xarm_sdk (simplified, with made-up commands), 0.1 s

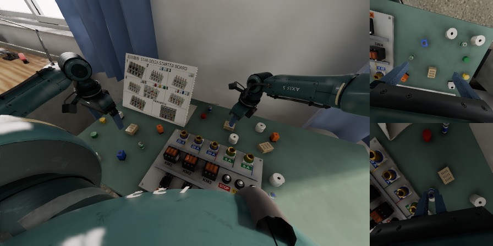R 569 15 112, 7 16 -98, 94 -34 1, 16. L 304 447 176, 1 0 -100, 1 100 0, 110. Base. Head 25 47. Camera 102 33 547, 62 29 -73, 42 -91 0
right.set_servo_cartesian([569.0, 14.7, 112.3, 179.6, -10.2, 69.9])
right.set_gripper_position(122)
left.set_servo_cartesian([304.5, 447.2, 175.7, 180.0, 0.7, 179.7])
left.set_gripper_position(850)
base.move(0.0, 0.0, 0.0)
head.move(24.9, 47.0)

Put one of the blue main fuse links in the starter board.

right.set_servo_cartesian([529.6, 61.5, 112.3, 179.7, -10.2, 70.0])
right.set_gripper_position(0)
left.set_servo_cartesian([304.5, 447.3, 175.8, 180.0, 0.7, 179.7])
